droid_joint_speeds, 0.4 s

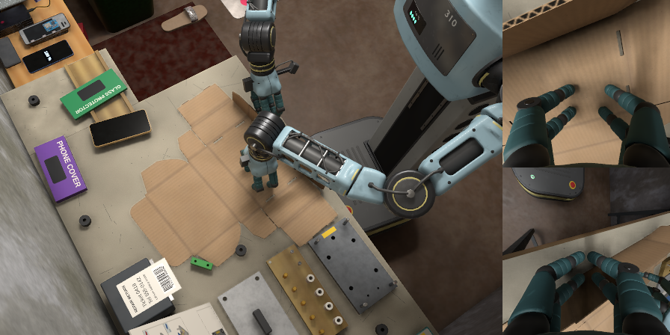R joints 86 41 -110 103 98 -46 -37, 435 -57 33, -2 44 -90, -4 90 44, 2, tips 19 -9 132, 19 9 131, -19 16 133, -19 -10 131. L joints 65 20 -78 75 66 -88 -37, 517 80 16, 0 1 -100, 0 100 1, 40, tips 18 33 130, 19 -23 129, -19 -23 129, -19 26 130. Torso joints 703. Base. Camera 745 471 1114, -18 -35 -92, -93 35 5

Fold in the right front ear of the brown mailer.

[-0.08, 0.13, 0.20, -0.54, 0.45, -0.33, -0.76, 0.98, 0.000, 0.000, 0.000, 0.000, 0.000, 0.000, 0.000, -0.010, -0.004, 0.000, 0.000, 0.000, 0.00, 0.00, 0.00, 0.00, 0.00, 0.00, 0.00, 0.58, 0.000, 0.000, 0.000, 0.000, -0.003, 0.000, 0.000, -0.003, 0.001, 0.000, 0.003, 0.001, -0.001, 0.000, 0.000, 0.000]
